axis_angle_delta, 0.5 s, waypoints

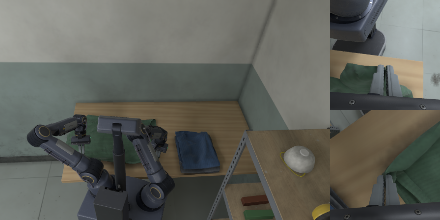R 401 -115 80, 0 1 -100, 15 99 1, 2. L 210 337 174, -52 -19 -83, -34 94 0, 4. Base. Camera -716 -264 1603, 71 9 -70, 20 -98 8

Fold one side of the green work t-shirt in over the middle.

right position: 1.4 0.6 0.5; rotation: -0.02 0.03 -1.00 9.1; gripper: 0.0
left position: 4.5 1.6 1.7; rotation: 0.31 -0.77 -0.55 2.2; gripper: 0.6
